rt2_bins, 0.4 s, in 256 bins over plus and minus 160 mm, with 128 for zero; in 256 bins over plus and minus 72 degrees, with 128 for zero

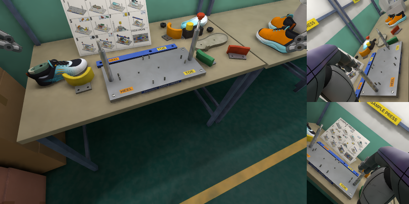R 369 -311 313, 28 20 -94, 77 54 34, 96, tips 15 -12 123, 21 106 124, 4 106 125, -13 107 122. L 370 310 312, 28 -20 -94, -77 54 -34, 96, tips 15 12 123, 21 -106 124, 4 -106 125, -13 -107 122. Base. Head 0 54. Camera 162 0 495, 58 0 -81, 0 -100 0

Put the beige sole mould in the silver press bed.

0 128 128 128 128 128 128 0 128 128 128 128 128 128 128 128 128 128 128 128 128 128 128 128 128 128 0 128 128 128 128 128 128 128 128 128 128 128 128 141 95 134 128 128
